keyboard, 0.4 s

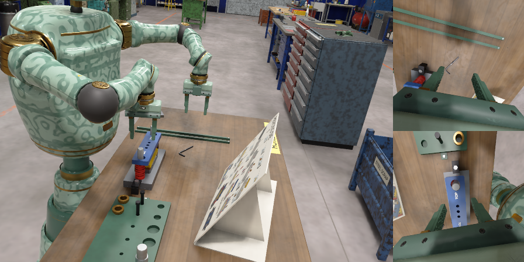R -135 499 1025, 0 100 0, -100 0 -4, 59. L 41 499 1290, 0 100 -2, 100 0 -10, 66. Base. Camera 663, 4 42 91, 100 -9 0

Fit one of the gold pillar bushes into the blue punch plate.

R> a14 s77 q19 x4
